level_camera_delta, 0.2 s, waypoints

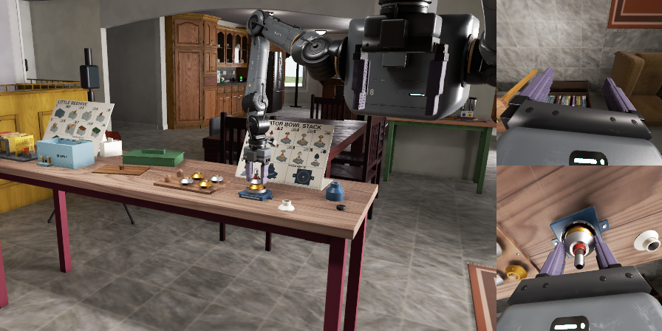R 41 421 1488, 0 100 0, 82 0 -57, 54. L 216 52 608, 0 100 0, 82 0 -57, 94. Base. Camera 487, 1 24 97, 100 -2 0

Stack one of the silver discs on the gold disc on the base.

R500512499500500500498 L500500500 B500500500
